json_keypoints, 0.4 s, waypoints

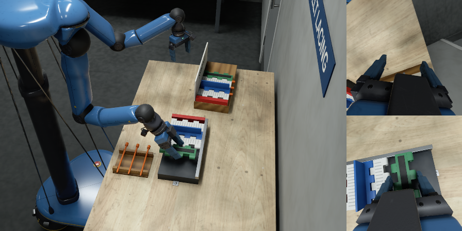R 391 -467 933, 51 -29 -81, -50 -87 0, 66. L 617 124 971, 8 -3 -100, 92 39 6, 94. Base. Camera 14 -1497 2150, 24 69 -68, 94 -33 -1
{"right": {"points": [329.3, -432.3, 1030.0, 412.2, -429.8, 933.1, 369.5, -504.7, 933.0]}, "left": {"points": [608.2, 127.7, 1090.5, 669.7, 145.9, 974.1, 564.8, 101.8, 967.6]}, "base": [0.0, 0.0, 0.000]}

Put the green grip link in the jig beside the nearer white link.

{"right": {"points": [337.6, -438.1, 1002.4, 418.3, -438.7, 905.5, 380.5, -506.3, 905.5]}, "left": {"points": [608.5, 127.6, 1090.3, 669.9, 145.8, 974.0, 565.0, 101.7, 967.5]}, "base": [0.0, 0.1, 0.000]}
